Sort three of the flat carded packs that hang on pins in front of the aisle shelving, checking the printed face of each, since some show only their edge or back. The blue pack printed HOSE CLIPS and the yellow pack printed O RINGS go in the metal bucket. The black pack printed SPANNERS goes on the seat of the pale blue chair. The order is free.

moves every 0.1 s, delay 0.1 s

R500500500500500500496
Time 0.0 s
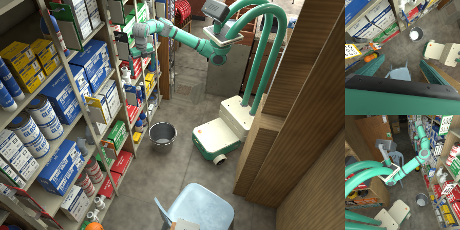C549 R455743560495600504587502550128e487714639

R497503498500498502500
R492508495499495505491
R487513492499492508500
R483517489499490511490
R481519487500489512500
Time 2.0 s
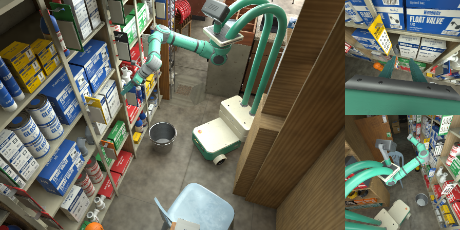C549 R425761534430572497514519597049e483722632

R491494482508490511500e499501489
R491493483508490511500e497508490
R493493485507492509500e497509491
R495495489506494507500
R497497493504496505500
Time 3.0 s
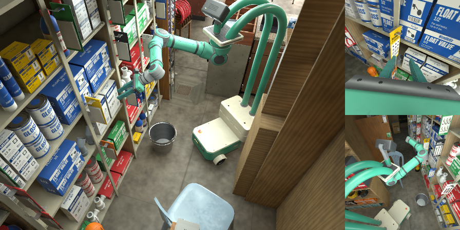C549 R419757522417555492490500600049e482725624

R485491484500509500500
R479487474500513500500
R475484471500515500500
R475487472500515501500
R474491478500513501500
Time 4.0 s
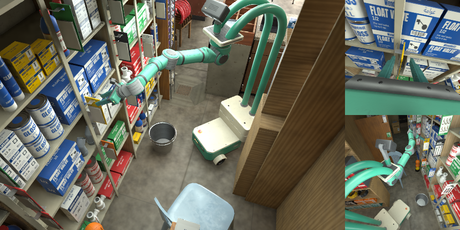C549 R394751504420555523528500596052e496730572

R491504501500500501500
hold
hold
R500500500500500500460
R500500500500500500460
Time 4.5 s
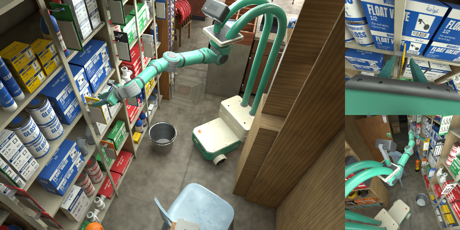C549 R391752505420554524528500596052e497733569

R500500500500500500460
R500500500500500500486
hold
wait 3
R503499511
R507497523e480488540
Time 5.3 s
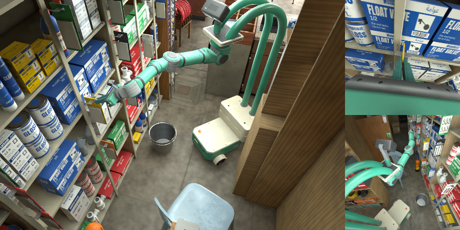C549 R391752505420554524528500596005e497733569

R511497533e478485550
R519499532e481487549
R532500523e487489539
R545501511e494490526
R551505505500500499500e496493519
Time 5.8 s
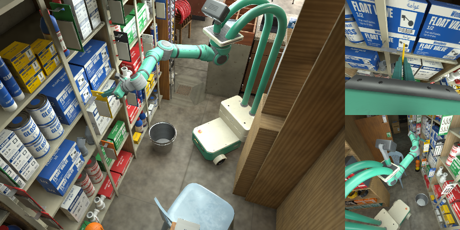C549 R401752518419554523528500596005e487727593

R550513505499499498500e495498517
R545525508499497496500e492505521
R538535513499495494500e489512526
R532542517499494493500e488517530
R528544519499494492500e488520531
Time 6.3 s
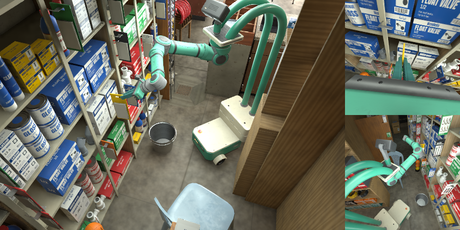C549 R424760521420557519523501597005e483727606

R525546521499494492500e489522532
R524546522499494493500e493513533
R522546523499494493500e496505533
R520545525499495493500e496511534
R518545527499496493500e495520535
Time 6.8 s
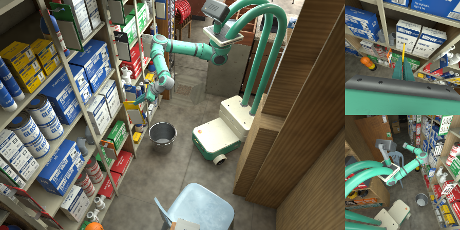C549 R441788533427569507510501599005e479735624

R516545528499496493500e496524536
R514544528499496494500e498525536
R513544529499496494500e500525536
R512544530499496494500e502525537
R510544530499497495500e504525536
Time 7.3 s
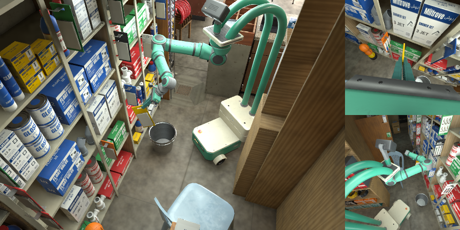C549 R449813549436577499502503600005e477748644

R510544531500497495500
R510544531500497495500
R509544531499498495500e511536536
R508544530499499496500
R509545530500499496500
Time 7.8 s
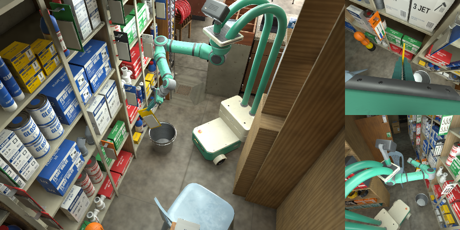C549 R455838566443582494497505600005e482764665

R509545530500499497500
R509544530500499497500
R508544529
R508545529501500498500
R508545529501500498500
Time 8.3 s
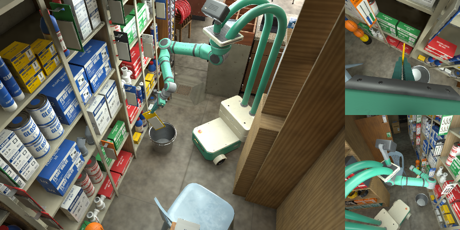C549 R460863582447585492495506600005e491779681

R508545529501501498500
R508546529
R506545529502502500500
R506545529502502500500
R506546528502503500500
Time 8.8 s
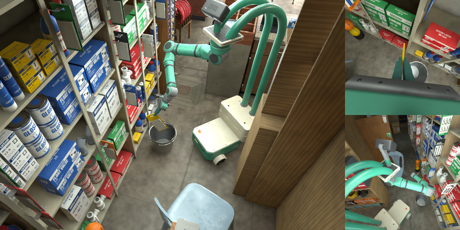C549 R464889598449586495497504600005e501791691

R506546528503503501500
R506546528504503501500
R506545528504504501500e517526504
R507545527504504502500
R508546527504504502500
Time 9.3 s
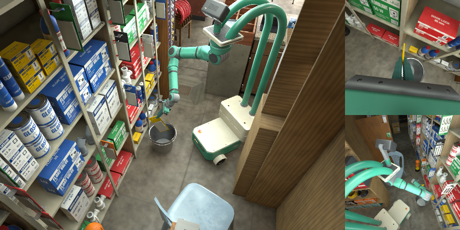C549 R467915614447585503503498600005e510805695

R508545527504504502500
R508543526504504502500
R507536521504504502500e520526498
R505526516503503501500e520523500
R504513508
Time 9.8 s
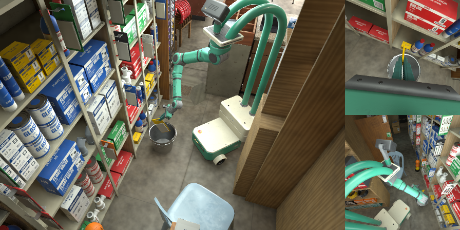C549 R471939628444582513511491599005e520820693

R502503502
hold
hold
hold
R499514501
R499530501e516523491
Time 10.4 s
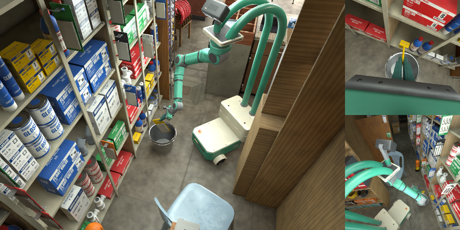C549 R472942630444581515512490599005e522823693

R500542501e526534487
R500549502500501500500e520534480
R500553502e522535476
R500554502e526536473
R500554502500500500500e523534468
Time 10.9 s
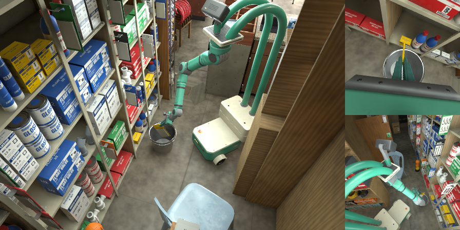C549 R471966631444581516513490599005e533839684

R499553502500501501500e525534463
R500551501e522531458
R501549501e513526453
R500542501e507520452
R501535500
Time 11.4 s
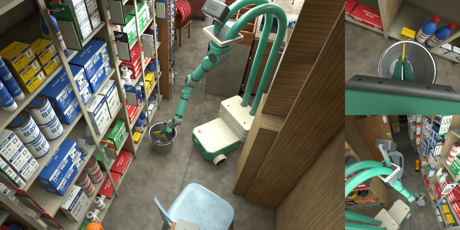C549 R471995632443581516514490599005e544857662

R501526500
R500518500
R499514500500500500540
R501511500500500499540
R502505500501500499540
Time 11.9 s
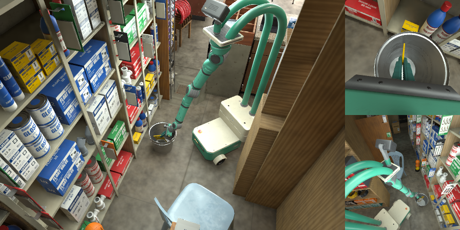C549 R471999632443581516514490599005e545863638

R501501501501501500511
hold
R500500500500500500500
hold
hold
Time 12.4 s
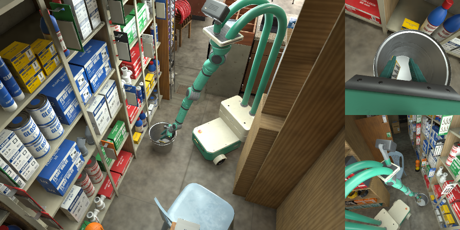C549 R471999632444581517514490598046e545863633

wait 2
R500494499
R501489499
R502487500
R502487499
R502485499
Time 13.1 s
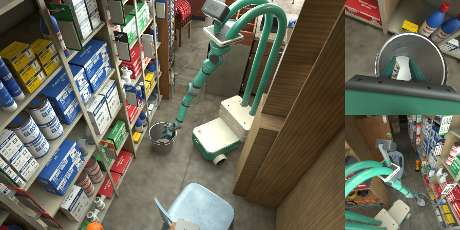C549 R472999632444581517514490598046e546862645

R503475498
R505465498e507488547
R505458498
R504453496499500501500
R499449495
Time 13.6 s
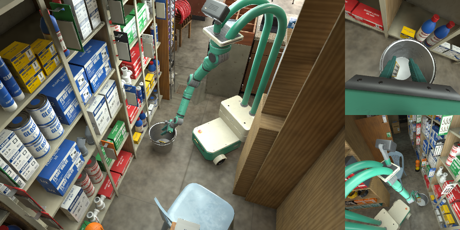C549 R474988631444581516514490598046e548857667

R490449494499500501500
R483450492499499502500e491482525
R479450491499499503500e492483521
R478450492498499503500e490482519
R479449493498499503500e489481519
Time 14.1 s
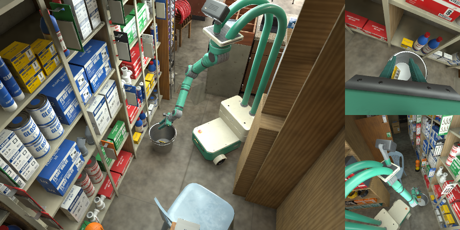C549 R468960627441579514513492599046e545846685

R482448493498498503500e490480519
R483448494498498503500e491479519
R485447495498498504500e492479518
R487446495498498504500e492478518
R490447495498497503500e493478518
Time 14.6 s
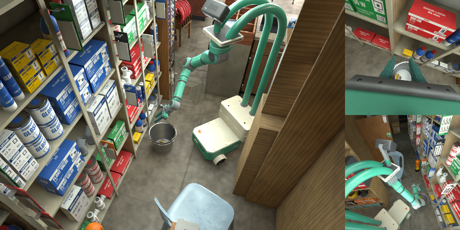C549 R461934624437577509510496599046e540834696

R491447496498497503500e494477518
R493446498499497503500e495477517
R495446498499497503500
R495446498499497504500
R495446498499498503500e496476514
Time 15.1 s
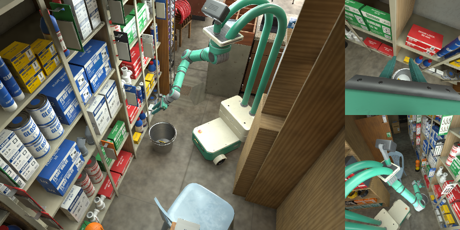C549 R457901623432573503504500600046e537821706

R495446499499498503500e496476513
R494446500499498503500e495474513
R493447501499498503500e494473512
R492447501500498504500e493473510
R491447501500498504500e492472509
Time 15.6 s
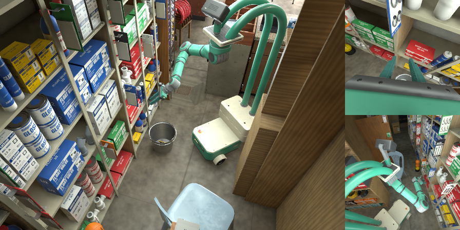C549 R454871623428569499500501600046e534807714

R490447501500499503500e492471508
R491447502500499503500e492471507
R492447502501499504500e493470506
R494452502501499504500e493473505
R495462501e495478503
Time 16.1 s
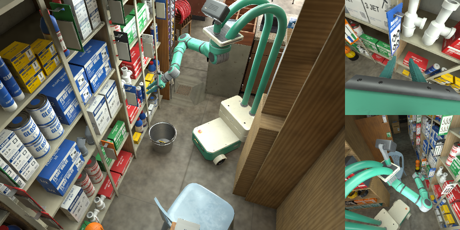C549 R450842624424565498497500600046e530790718

R496475501500500502500e497486502
R498489500
hold
R500500500
hold
R497497497500502500500
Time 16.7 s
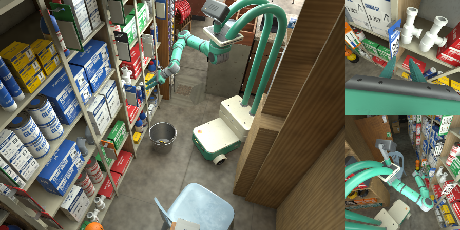C549 R449833624422563498497500600046e529783719

R492491490500505501500
R487485483501509502500
R483479477501513503500
R479477474501515503500
R475478475501515503500
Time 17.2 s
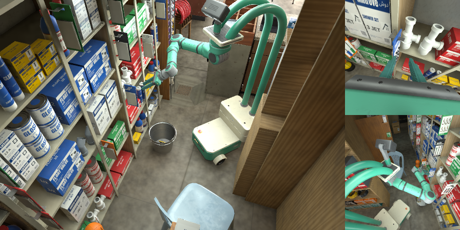C549 R442825616421560510513500599046e513784707

R474485480500513503500
R474495488500509502500
R475502495501506502500
R478507500
R485508502
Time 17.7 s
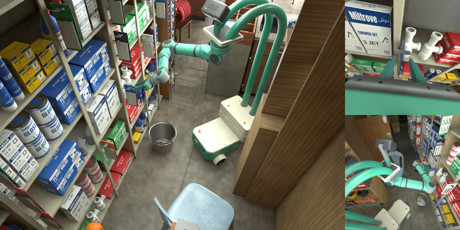C549 R429821609422558525531500595046e495784687

R493504502
hold
hold
R501500500500500500460
R500500500500500500460
R500500500500500500460
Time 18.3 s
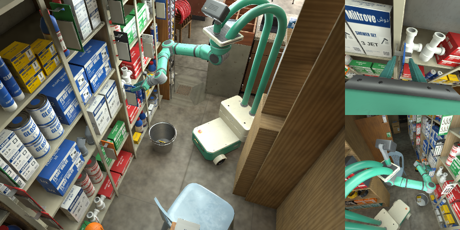C549 R425823609422557526531500595041e495785686

hold
hold
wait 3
R504498511
R508497523
R512497531
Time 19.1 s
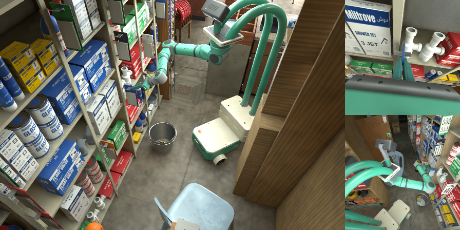C549 R426823611422557526531500595005e496785688

R518499531
R532500521
R544502509500501500500
R550509500500501499500
R549518495500500496500
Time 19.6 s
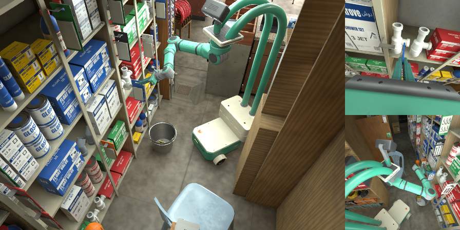C549 R438822623422557525531500595005e507785701

R538531490499500493500
R527544486498499491500
R521551485498499490500
R519552487498499490500
R519553490497499490500e513528497
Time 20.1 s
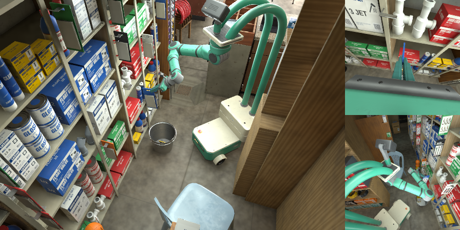C549 R460842618430567523530499595005e509798698

R520552493497498490500e516526501
R520552496498498491500e517521504
R518553501498499491500e518518506
R515552507498499492500e521514510
R512551513498500493500e522510513
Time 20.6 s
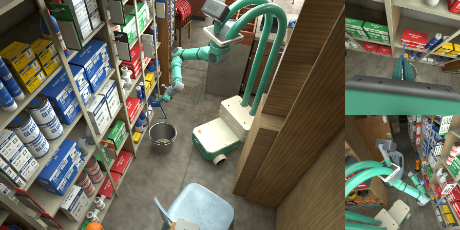C549 R469868615441578519527498596005e517811698

R509550517498500494500e522508514
R508549520499500494500e522506513
R507548523499501495500
R505548525
R504547527500501498500
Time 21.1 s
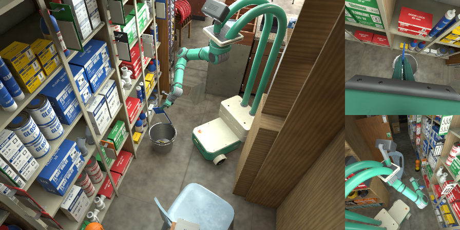C549 R475900625451586516528498596005e530816705

R502545527501501499500e518507506
R499545528501501501500e517510504
R497545529501501502500e515511502
R497543529502501502500e514511500
R498541528503501503500e513513498
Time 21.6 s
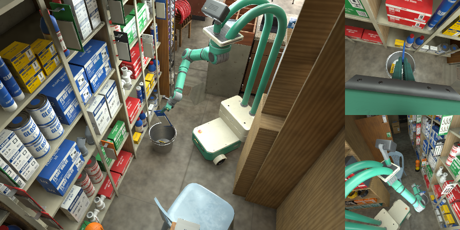C549 R476923639451585518529497596005e539820708

R499534523502501503500e511512497
R500524518501501502500e508508498
R500512509e504504499
R500503503501500500500
hold
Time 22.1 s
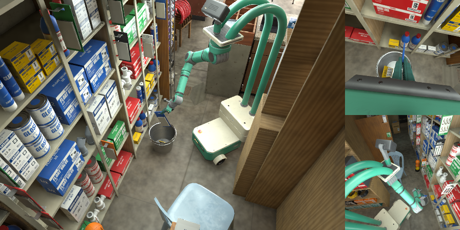C549 R475942651447582521531496595005e545826707

hold
R500511499
R499525500
R500536500
R500543500e504523480
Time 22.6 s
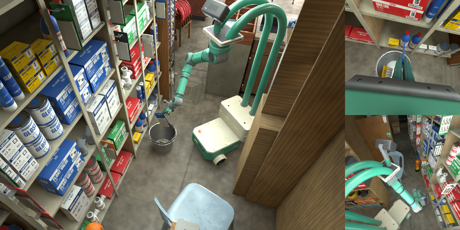C549 R475948651447582522531495595005e544829704

R501547500e506526477
R501547500e507527475
R501547500e517531472
R501547500e517531468
R500547500e510528465
